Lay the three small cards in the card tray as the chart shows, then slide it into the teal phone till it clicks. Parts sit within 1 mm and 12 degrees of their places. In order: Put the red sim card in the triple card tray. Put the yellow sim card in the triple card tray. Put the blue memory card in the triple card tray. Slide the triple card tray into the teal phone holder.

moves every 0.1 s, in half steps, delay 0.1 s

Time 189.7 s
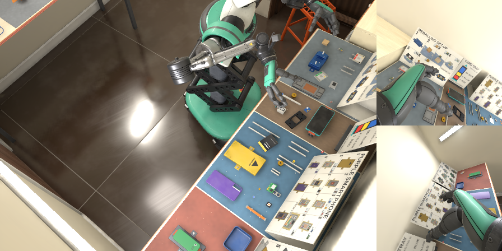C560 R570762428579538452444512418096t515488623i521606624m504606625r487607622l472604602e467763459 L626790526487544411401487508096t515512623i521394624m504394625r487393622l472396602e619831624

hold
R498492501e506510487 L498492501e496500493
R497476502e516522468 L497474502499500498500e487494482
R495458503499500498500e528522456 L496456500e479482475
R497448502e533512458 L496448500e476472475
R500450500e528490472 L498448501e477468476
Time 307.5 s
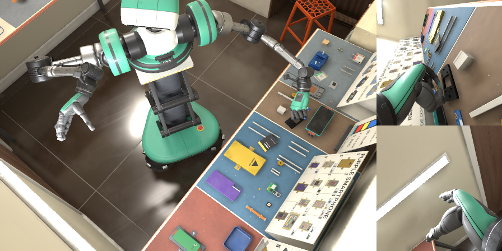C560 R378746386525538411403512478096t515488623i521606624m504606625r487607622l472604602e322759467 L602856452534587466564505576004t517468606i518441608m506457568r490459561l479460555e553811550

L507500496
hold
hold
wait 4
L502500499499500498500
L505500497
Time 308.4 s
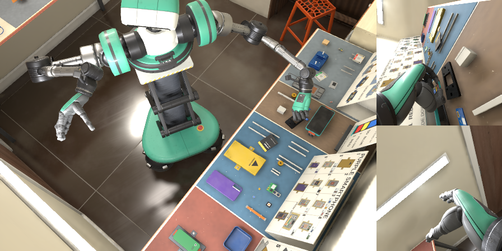C560 R378746386525538411403512478096t515488623i521606624m504606625r487607622l472604602e322759467 L604856451535587465564505576004t517468606i518441608m506457568r490459561l479460555e553811548

L505500497499500498500
L503500498
hold
hold
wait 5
L499500503500498500500
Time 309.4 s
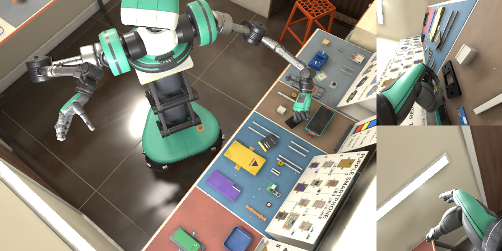C560 R378746386525538411403512478096t515488623i521606624m504606625r487607622l472604602e322759467 L605856450536586464565505576004t517468606i518441608m506457568r490459561l479460555e553811547

L498500504
hold
L503498498
hold
hold
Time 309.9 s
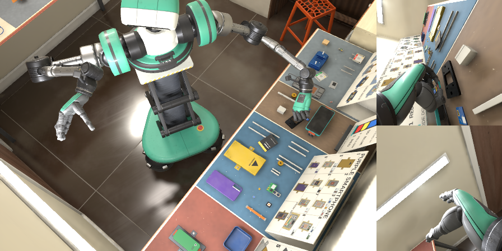C560 R378746386525538411403512478096t515488623i521606624m504606625r487607622l472604602e322759467 L605856450536586465564505577004t517468606i518441608m506457568r490459561l479460555e553811548

hold
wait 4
L502500499
L502498496500498500500
L502498496
L502500496
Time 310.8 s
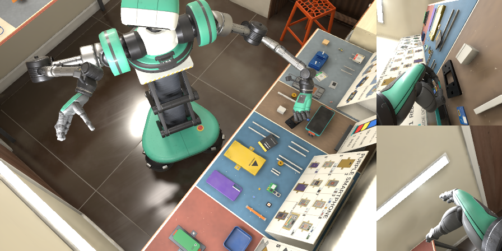C560 R378746386525538411403512478096t515488623i521606624m504606625r487607622l472604602e322759467 L606856450536586465563505577004t517468606i518441608m506457568r490459561l479460555e553811547

L505500497
L505498497
L503498498
hold
hold
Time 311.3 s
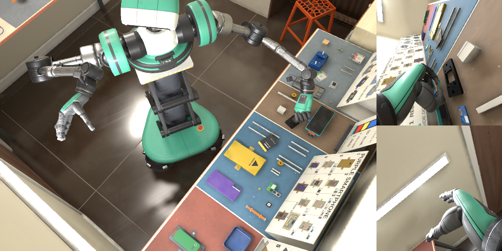C560 R378746386525538411403512478096t515488623i521606624m504606625r487607622l472604602e322759467 L607856449536586465563505577004t517468606i518441608m506457568r490459561l479460555e553811546

hold
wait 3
L502500496497502499500
L508500493497504499500
L511500491497504499500
L513500490
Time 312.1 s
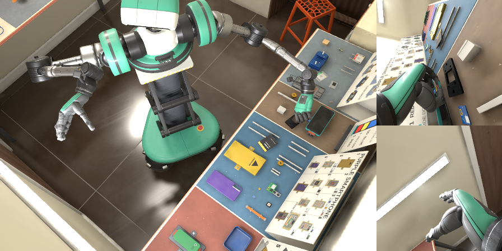C560 R378746386525538411403512478096t515488623i521606624m504606625r487607622l472604602e322759467 L607856448536586463564506576004t517468606i518441608m506457568r490459561l479460555e553811545

L515498489
L513498490
L508500493
hold
hold
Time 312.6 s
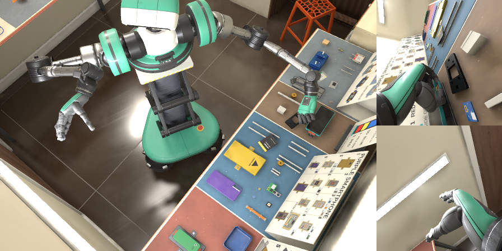C560 R378746386525538411403512478096t515488623i521606624m504606625r487607622l472604602e322759467 L611856446536586463565506576004t517468606i518441608m506457568r490459561l479460555e554811540

hold
Lt500500501i500502499
Lt501500500i500501500
Lt500501500i500499500
Lt500502499i500498500
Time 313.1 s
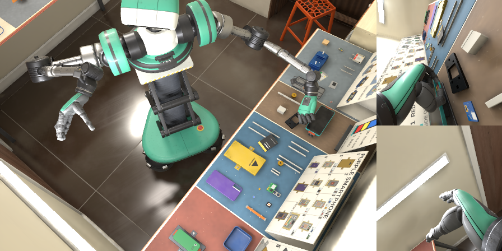C560 R378746386525538411403512478096t515488623i521606624m504606625r487607622l472604602e322759467 L611856446536586463565506576004t518468606i518441608m506457568r490459561l479460555e554811540

Lt499503500i499497500
Lt499503500i499497500
Li499495500m500500502r500500501l500500501
Lm500500504r500500502l500500502
Lm500500504r500501503
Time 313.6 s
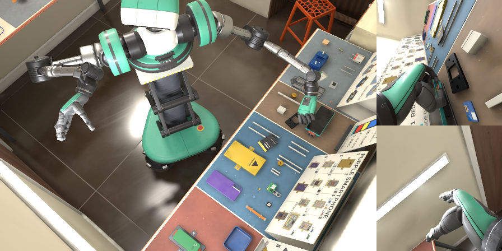C560 R378746386525538411403512478096t515488623i521606624m504606625r487607622l472604602e322759467 L611856446536586463565506576010t517472606i518437608m506457569r490459561l479460555e554811540

Lt501500501i500499500m500500503r500501503l500500502
Lm500500502r500500502
Lr500500502l500500501
L497500502m500500501l500501501
L494500506503498501500
L492498509505496501500e505490516
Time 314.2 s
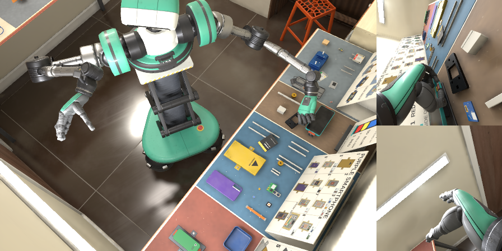C560 R378746386525538411403512478096t515488623i521606624m504606625r487607622l472604602e322759467 L610857446536586463565506576012t518472607i517434608m506457574r490460566l478460558e554811540

L488498511506496503500l501500501e505488520
L485498511505496504500
L489498509504496502500
L494498506
hold
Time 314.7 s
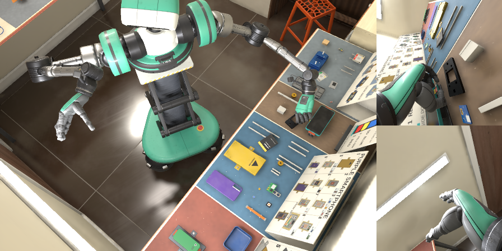C560 R378746386525538411403512478096t515488623i521606624m504606625r487607622l472604602e322759467 L608856448535588467562504578012t518472607i517434608m506457574r490460566l479461559e555809545

hold
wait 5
Lt500495500i501505500
hold
Li501505500
Lt500498500i500505500
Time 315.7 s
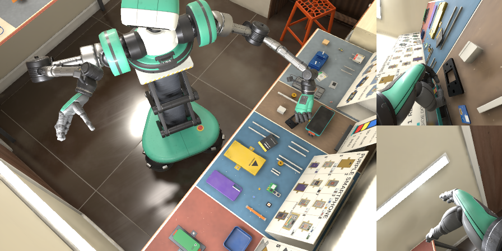C560 R378746386525538411403512478096t515488623i521606624m504606625r487607622l472604602e322759467 L607856449535588468562504579009t518470607i518436608m506457574r490460566l479461560e555809545

Li500505500
Lt500498500i500505500
Lt500497500i501505500
Lt500496500i501505500
Li501505499
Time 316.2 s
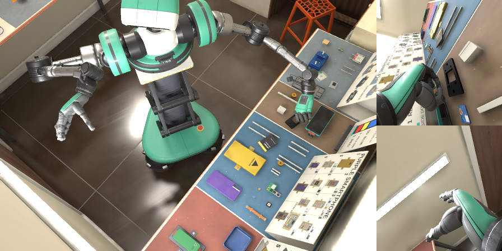C560 R378746386525538411403512478096t515488623i521606624m504606625r487607622l472604602e322759467 L607856449535588468562504579000t518466607i519445608m507457574r490460566l479461560e555809545

Lt500497499
Lt500497500
Lt500496499
Lt500495500
Lt500499499
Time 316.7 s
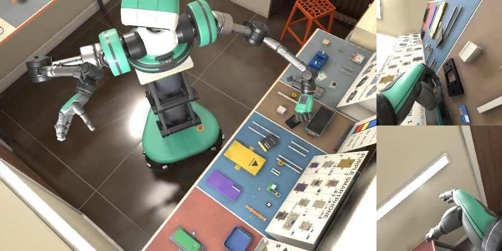C560 R378746386525538411403512478096t515488623i521606624m504606625r487607622l472604602e322759467 L607856449535588468562504579000t518461607i520449608m507457574r490460566l479461560e555809545

L502500499t500498498i500503498m500500498r500500498l500500498
L504500495m500500497r500500497
L508498493i500503499m500500497l500500497
L511498491m500500497r500500497
L513500490l500500498
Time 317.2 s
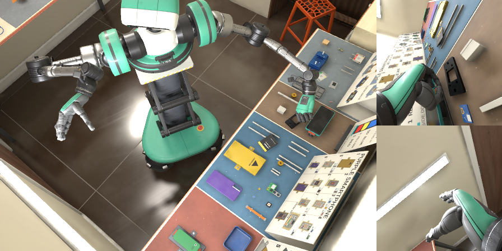C560 R378746386525538411403512478096t515488623i521606624m504606625r487607622l472604602e322759467 L608856448535588468562504579000t517461606i519449607m507457571r490460564l479461557e555809544

L513500490m500500498r499499498l500499498
L511498491
L508498493
L506498494
L505500497
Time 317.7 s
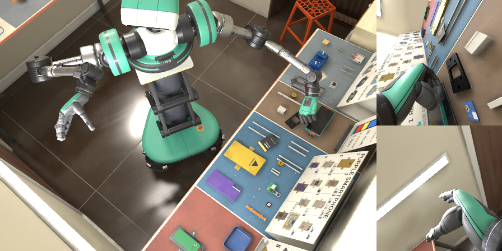C560 R378746386525538411403512478096t515488623i521606624m504606625r487607622l472604602e322759467 L611856446535588468562504579000t517461606i519449608m507457569r490459561l479460555e555810539

L507500496
L508500493
Lt500495498i501504498
L507500496t500492496i501507496m500499498r500499498l500500499
Lm500500497r500499497l500499498
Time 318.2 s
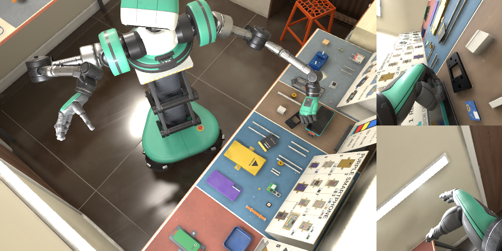C560 R378746386525538411403512478096t515488623i521606624m504606625r487607622l472604602e322759467 L612856445535588468562504578000t519461606i519450607m507457569r490459561l478459555e556810537

Lm500500497
Lm500500497r500499497l500499498
Li497505497l500500498
Lm500499498r500499498
Lm500499498
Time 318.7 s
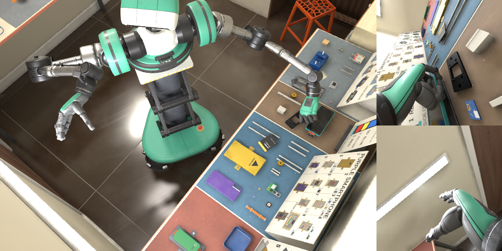C560 R378746386525538411403512478096t515488623i521606624m504606625r487607622l472604602e322759467 L612856445535588468562504579000t519460605i522450607m507456564r490458557l478458552e556809537

Li500507496r500499499
L501500497t499495498i500504497m499500500r500500501
L497500502t498505502i499492500m500501505l501500502
L489498509t497517501i497480500m500501509r500501505l501503505
L481492515501500502500t498521501i498479500m500501507r500502506l501502505
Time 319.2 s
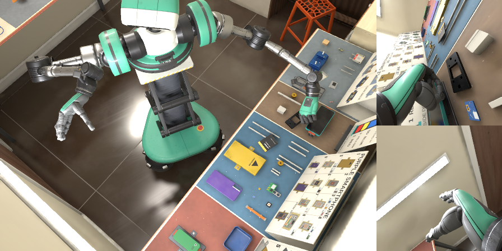C560 R378746386525538411403512478096t515488623i521606624m504606625r487607622l472604602e322759467 L611856446535588468562504579000t518461606i519447607m506456565r490457557l478459552e556810538

L480476518505500504500t499516501i498482500m500500503r500501504l500501503
L488452516509500508500t500508500m500500504r500500502l500500502
L498434513512500509500r500500502l500500502
L501434509512502509500t500501499i499500500
L500446507509502508500r500500502l501500502
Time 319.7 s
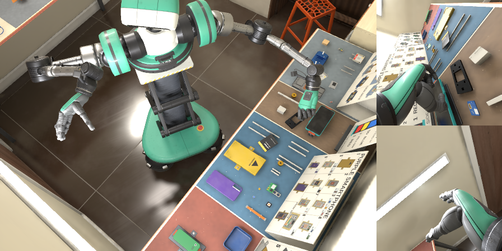C560 R378746386525538411403512478096t515488623i521606624m504606625r487607622l472604602e322759467 L608846450531592474562501579025t517481607i517425607m507457574r490459563l478461558e557805543

L501458506508500507500r500500502
L500474504
L501488502r500501501l500500501
L500498500501500502500r500501501
hold
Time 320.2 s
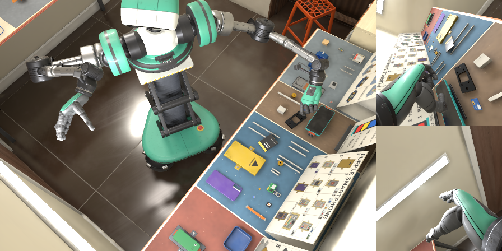C560 R378746386525538411403512478096t515488623i521606624m504606625r487607622l472604602e322759467 L608838451527594479562500579025t517481606i516426608m507457574r490459565l479461559e560800541

hold
hold
hold
hold
hold
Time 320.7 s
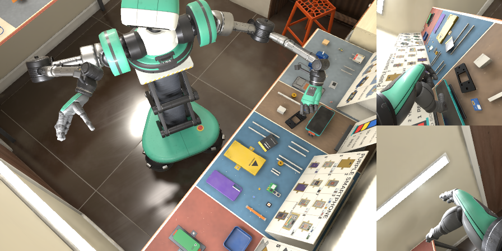C560 R378746386525538411403512478096t515488623i521606624m504606625r487607622l472604602e322759467 L608838451527594479562500579025t517481606i516426608m507457574r490460566l479461560e560800541

hold
hold
hold
hold
hold
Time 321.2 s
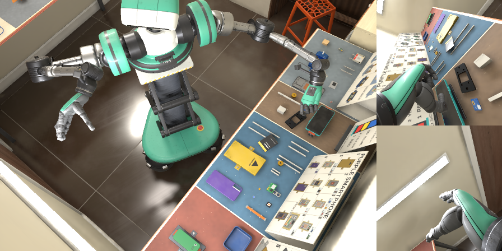C560 R378746386525538411403512478096t515488623i521606624m504606625r487607622l472604602e322759467 L608838451527594479562500579025t517481606i516426608m507457574r490460566l479461560e560800541

done
